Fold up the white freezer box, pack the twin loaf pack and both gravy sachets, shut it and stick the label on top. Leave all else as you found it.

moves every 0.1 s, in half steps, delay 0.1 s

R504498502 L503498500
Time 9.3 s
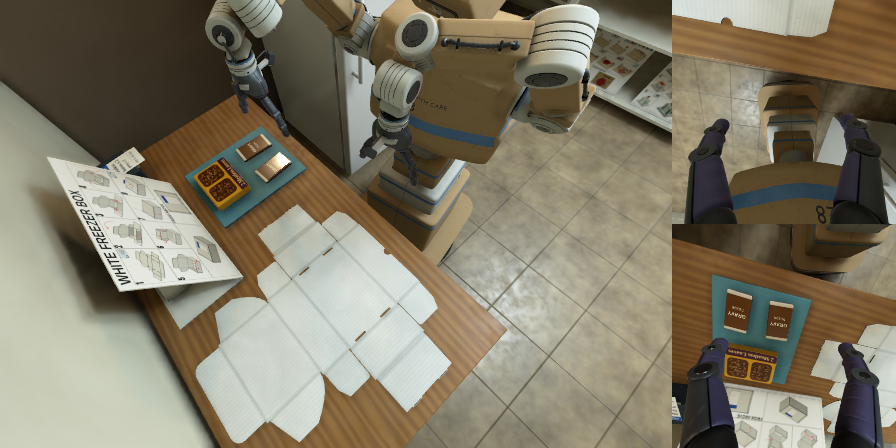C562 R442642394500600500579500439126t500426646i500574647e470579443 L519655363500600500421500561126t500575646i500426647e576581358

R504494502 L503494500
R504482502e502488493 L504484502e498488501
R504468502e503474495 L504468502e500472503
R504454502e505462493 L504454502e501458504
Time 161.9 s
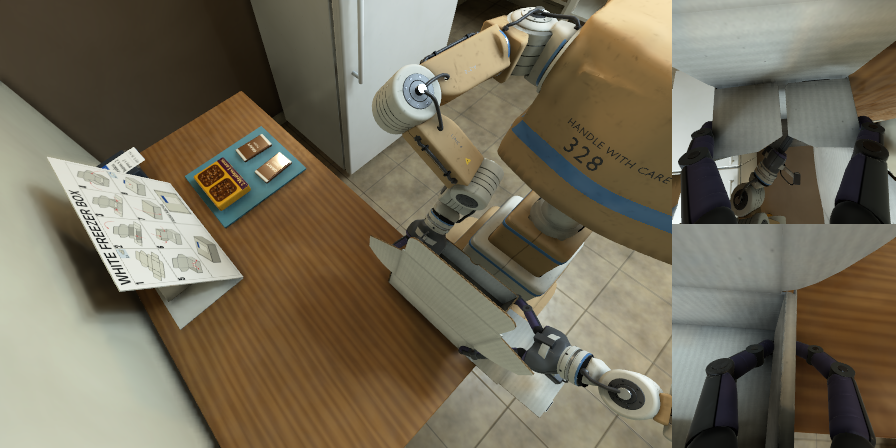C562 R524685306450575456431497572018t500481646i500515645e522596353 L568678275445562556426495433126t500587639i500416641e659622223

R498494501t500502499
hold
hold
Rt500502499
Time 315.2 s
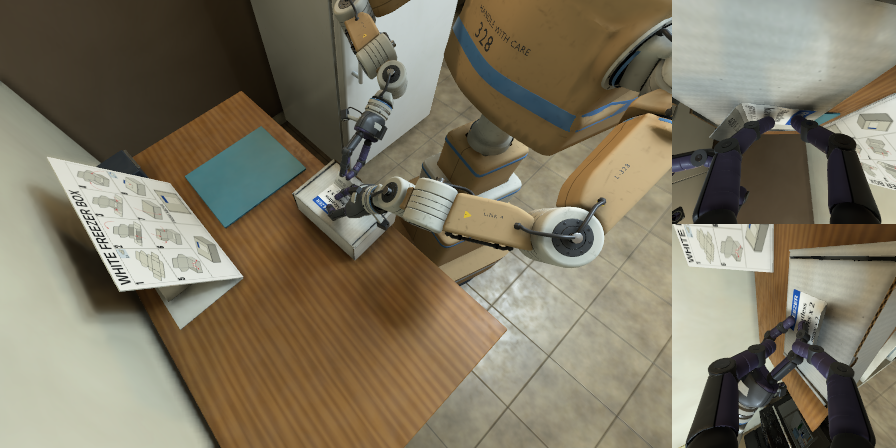C562 R494653358452549428535587535018t500483646i500517647e503621464 L485667346440569541443499418018t500516647i500481648e578619298

Li500503499
L503500503i500503499
R503496503 L503504503500500497500t500499499
L504510505
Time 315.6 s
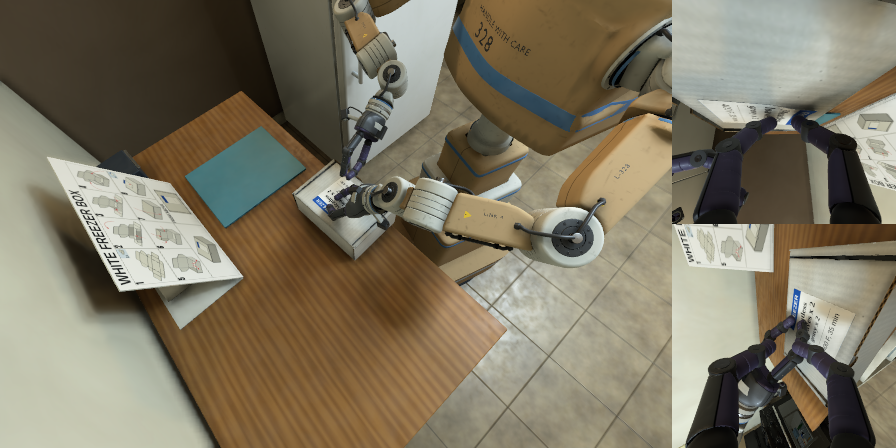C562 R494653358452549428535587535018t500483646i500517647e503621464 L485667346441569541443499418016t500517647i500484647e578619298

L504514505499502496500t500498500
R500496503 L507516505t500498500
hold
Lt500498500
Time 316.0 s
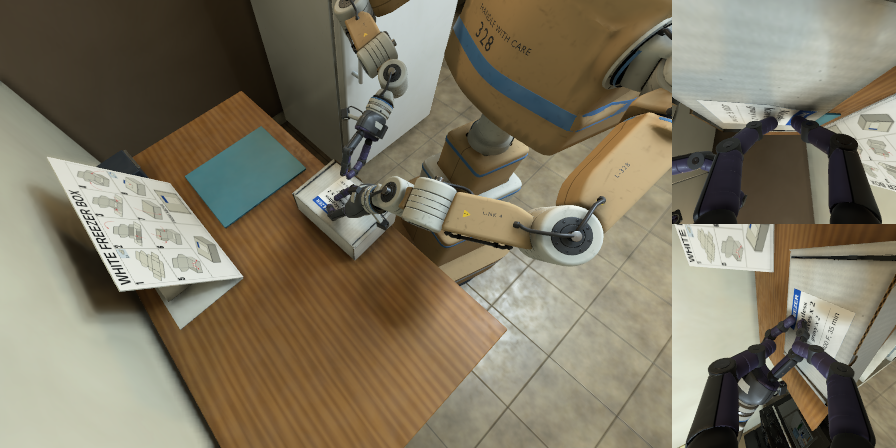C562 R494653359452549428535587535018t500483646i500517647e503621464 L485667346441570541442499418015t500516646i500485647e578618299

R501498502
Lt500497500
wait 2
Lt500497500
hold
R503496503
Lt500497500
Lt500496500
hold
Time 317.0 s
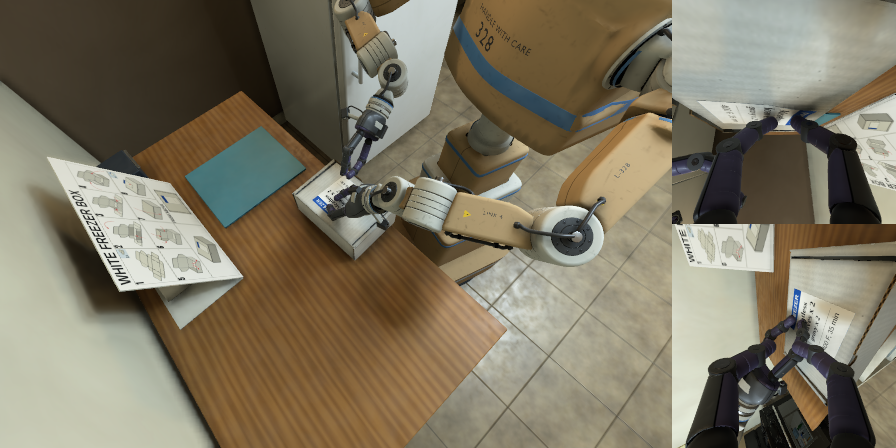C562 R494653359452549428535587535018t500483646i500517647e503621465 L485667346441570540443498418014t500515647i500485647e578618298

hold
R511498514499498498500 L503516503
R524500527499496496500 L497514500t500497499
R541506544499492493500 L493514498
R553514552498488491500 L490512498
R557534551498486488500 L490510498
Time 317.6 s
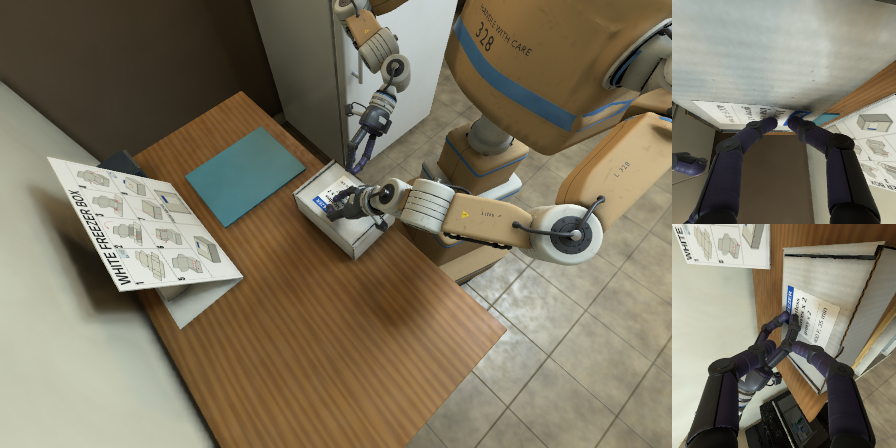C562 R499653363455550426537586536018t500483646i500517647e503622469 L484667345441570541442499418011t500512645i500484647e577618299

R551554541499484486500 L490510498t500503501i500502500
R542568525497484487500 L494510499t500505502
R533572515497486490500 L498510501499500498500t500506502i500503500
R521568503498492494500 L504508505t500506502i500504500
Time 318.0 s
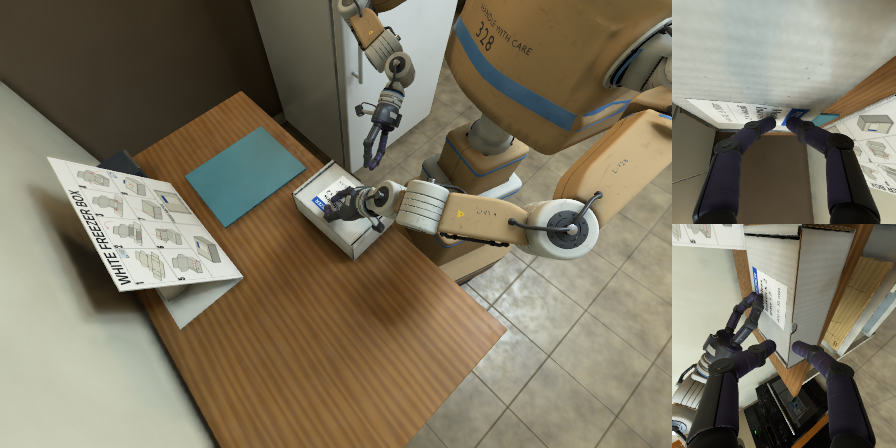C562 R509663371467553422540583539018t500483646i500517647e506627480 L483667345442570541442500419011t500511644i500483647e575617300

R512564495 L510508510t500507503
R503548487 L518508516i500503500
R497530487 L523510522t500505502i500501500
R491514486 L526510525i500499500
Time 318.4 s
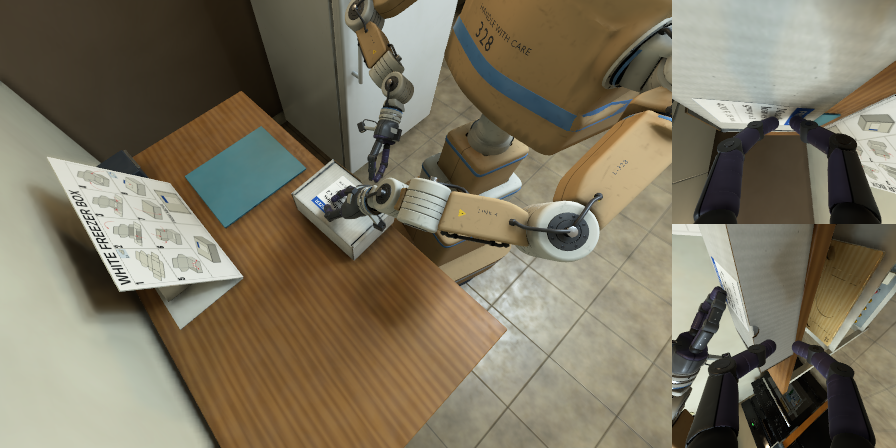C562 R512676370472553420541582540018t500483646i500517647e510634482 L484667346442570541442499419013t500516646i500487647e576617299

R487504487 L530512527
R490498490 L531512529t500495499
L531510529t500494499
L530510527t500492499
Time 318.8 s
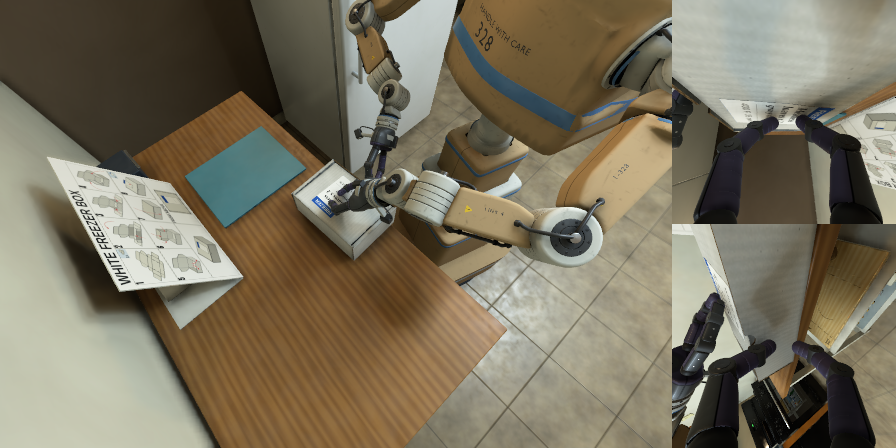C562 R510679368471553420541582540018t500483646i500517647e511635479 L488667350441570540442499418020t500522648i500486647e579620298

L530510524t500492498
L526508522t500493498
L521508516t500494498
L512506511t500495499
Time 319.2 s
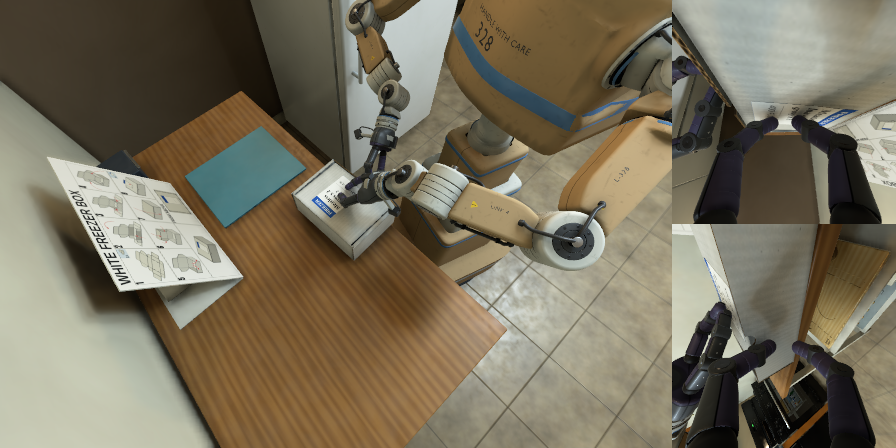C562 R510679368472553420541582540018t500483646i500517647e511635479 L493667355441570541442499419014t500516646i500486647e580622298

L507504505
L507496502
L509484498
L511468494t500499500
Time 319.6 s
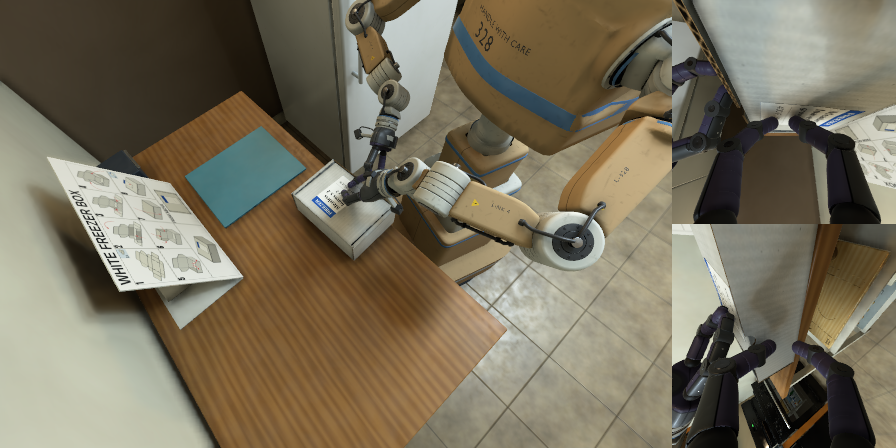C562 R509679368472553420541582540018t500483646i500517647e511635479 L494667356442571541442500419011t500513646i500486647e581622298

L511458491t500502500
L509462492t500503501
L506470495
L504482499t500502500
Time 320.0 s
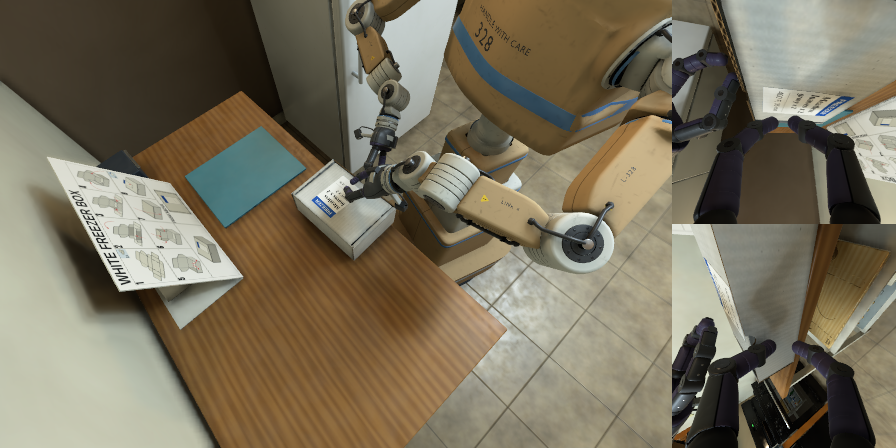C562 R510679368472553420541582540018t500483646i500517647e511635479 L496661354442571541442500419011t500513646i500486647e581619296

L503490500
hold
hold
hold
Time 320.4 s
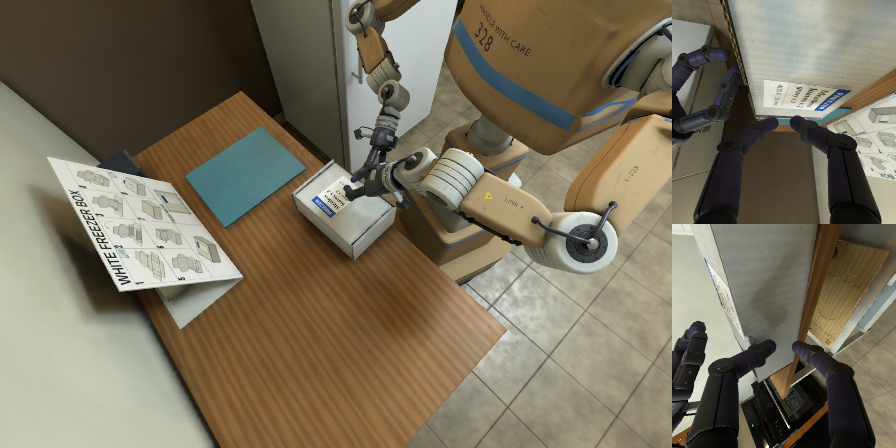C562 R510679367472553420541582540018t500483646i500517647e511635479 L497659354443571541442500419013t500515646i500486647e581617295

hold
R503498500
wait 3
R497498497 L511490494
R494498492 L523478484
R487498487 L542458466
R483496486 L556444452t500506500i500494500
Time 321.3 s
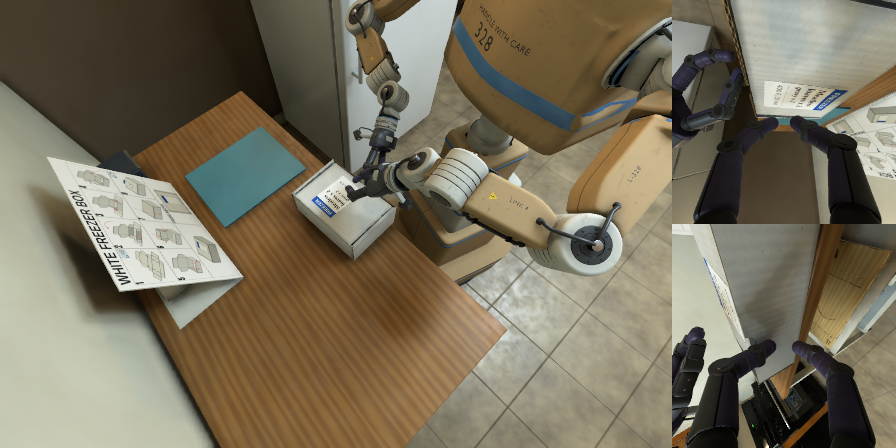C562 R509679367472553420541582540017t500483646i500517647e510634478 L498657352443571541442500419013t500515646i500486647e582617293

R480496482 L569436436t500518500i500482500
R479496481t500498501 L574438426t500522500i500477500
R480498482 L574444426
R480498485t500497502 L568448434
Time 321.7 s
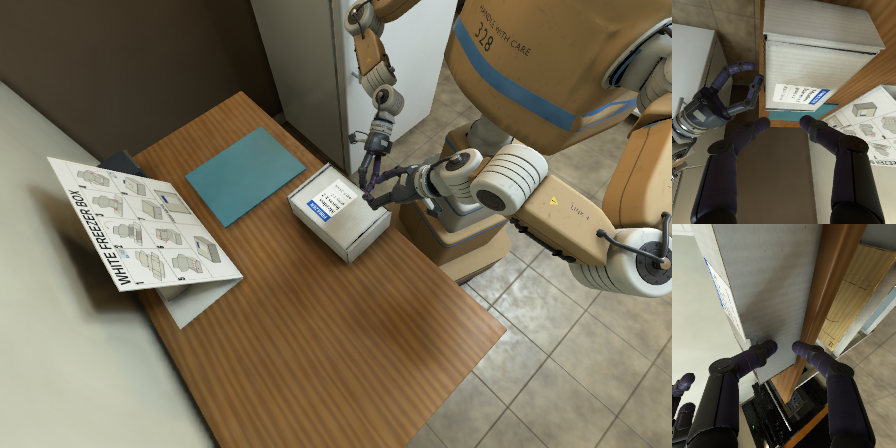C562 R505679363472553420541582540016t500484645i500517647e510634475 L511646340442571541442500418042t500531646i500472647e594610283

R485498489 L552460450
R489496493t500497501 L533472468
R493496498 L515486487
R496494501
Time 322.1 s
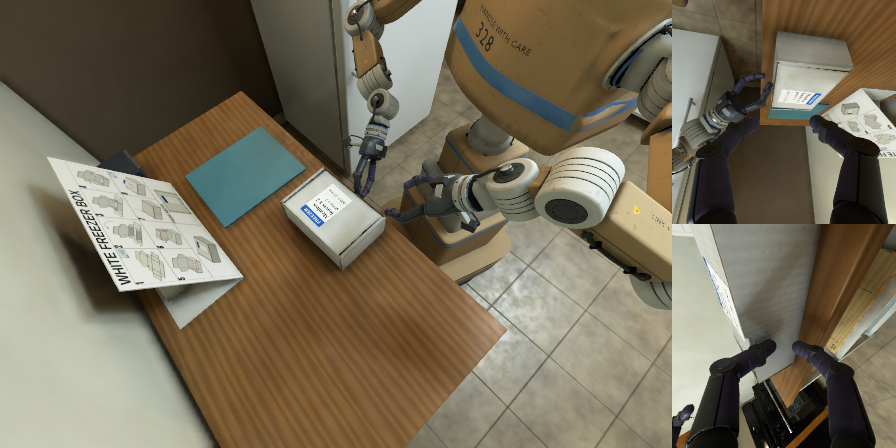C562 R502679360472553420541582540017t500483646i500517647e509633473 L522638329442571541442500419060t500538646i500462647e607605277

R499494506
R506490511
R515482524
R520472538t500501500
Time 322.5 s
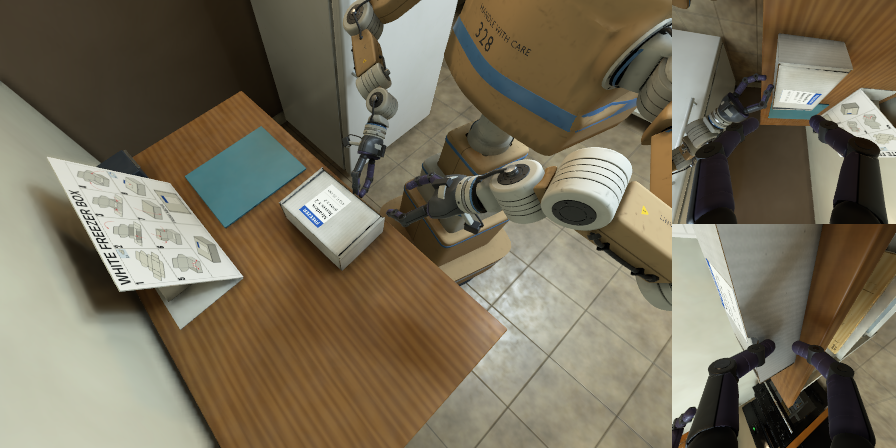C562 R501678361471553420541582540019t500481647i500517647e509632473 L523638329443571541442500419060t500538646i500462647e607605277

R515464540
R502456537
R485442535
R468424539t500495500i500506500
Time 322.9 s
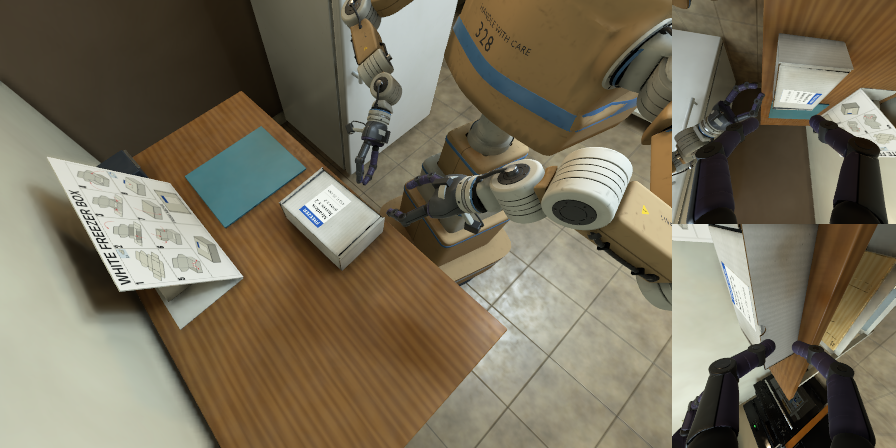C562 R504671368471553420541582540018t500482646i500517647e507630480 L523637329443571541442500419060t500538646i500462647e607605277

R451412551t500484500i500516500e470422545
R434412559
R420420566
R408432570
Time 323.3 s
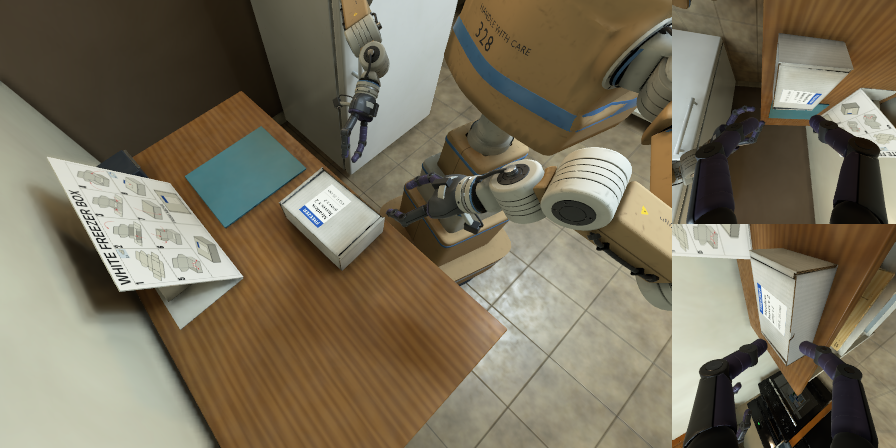C562 R494655377471553420541582539043t500469647i500529647e502616490 L523637329443571541442500419060t500538646i500462647e607605277

R406442569
R413448564
R436460548
R459472531
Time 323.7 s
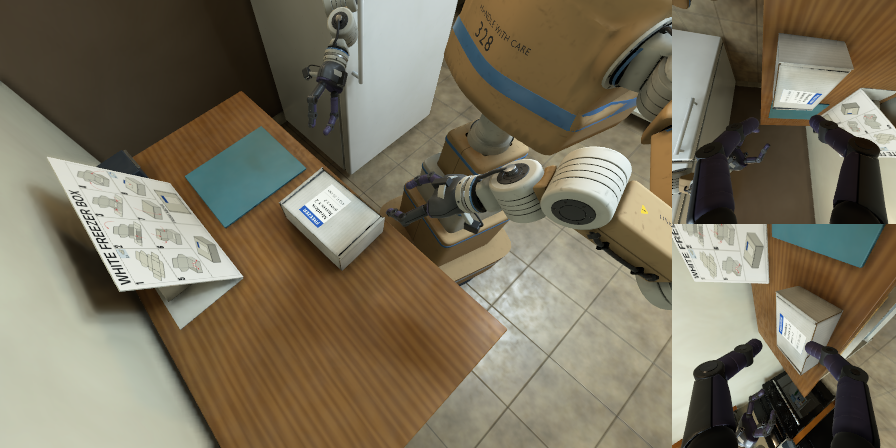C562 R475643391471553420541582540050t500466646i500533647e503605502 L523637329443571541442500419060t500538646i500462647e607605277

R481486515
hold
hold
hold
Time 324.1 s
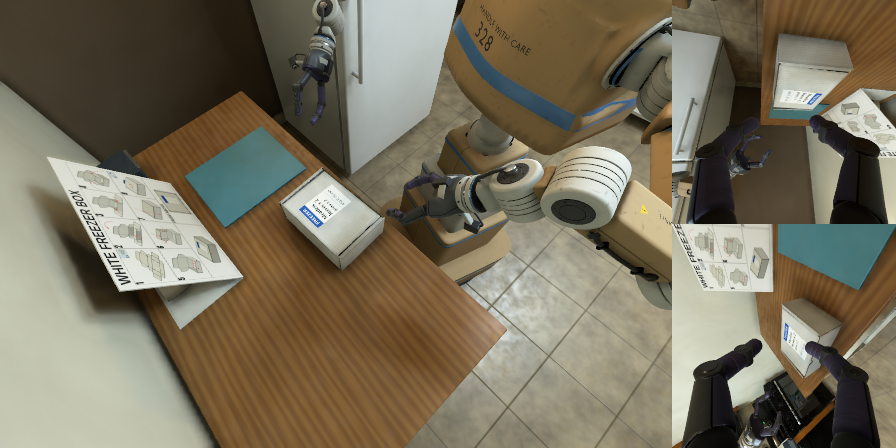C562 R470640395472553420541582540050t500466646i500533647e504603505 L523637329443571541442500419060t500538646i500462647e607605277

hold
hold
hold
hold
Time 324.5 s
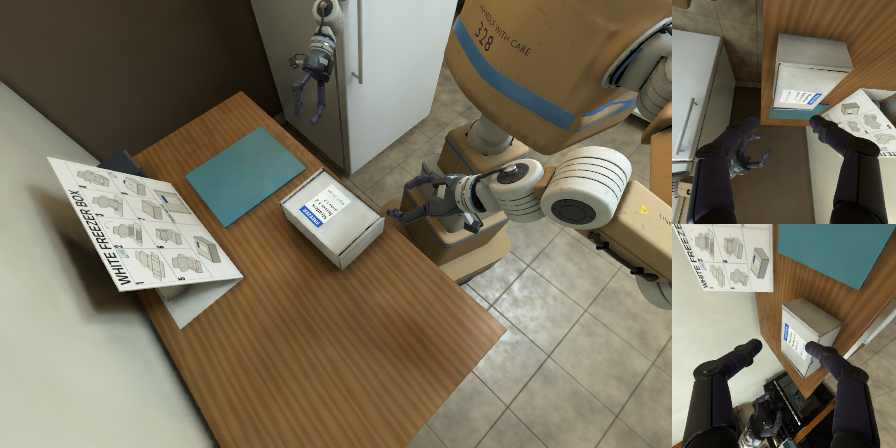C562 R470640395472553420541582540050t500466646i500533647e504603505 L523637329443571541442500419060t500538646i500462647e607605277

hold
hold
hold
hold
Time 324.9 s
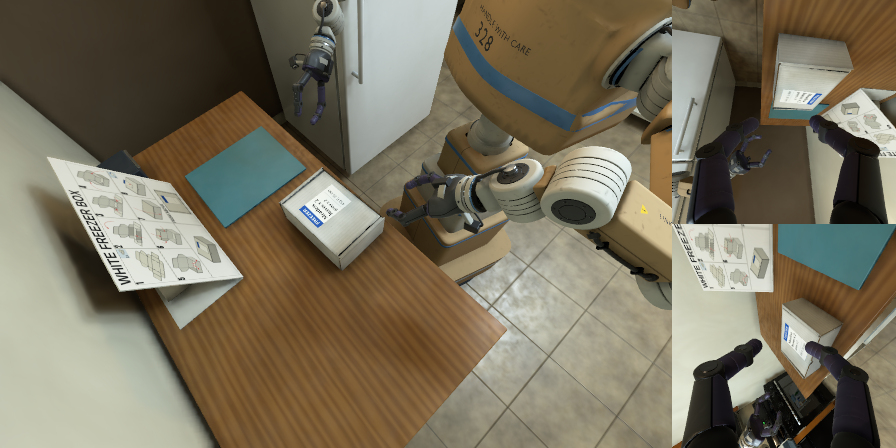C562 R470640395472553420541582540050t500466646i500533647e504603505 L523637329443571541442500419060t500538646i500462647e607605277

done
